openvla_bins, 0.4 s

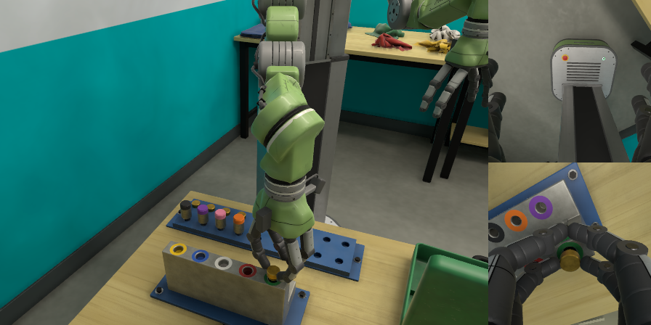R 62 168 611, 2 85 52, 68 37 -63, 0, tips 18 -8 146, 18 5 146, -18 18 146, -18 -18 146. L 478 -132 822, 1 86 52, -92 20 -33, 126, tips 18 74 147, 18 -74 147, -18 -74 147, -18 74 147. Base. Camera 595, -1 -86 -51

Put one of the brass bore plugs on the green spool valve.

128 132 130 128 128 128 1 128 128 128 128 128 128 128 128 128 128 128 128 128 128 128 128 128 128 255 128 128 128 128 128 128 128 128 128 128 128 128 128 128 128
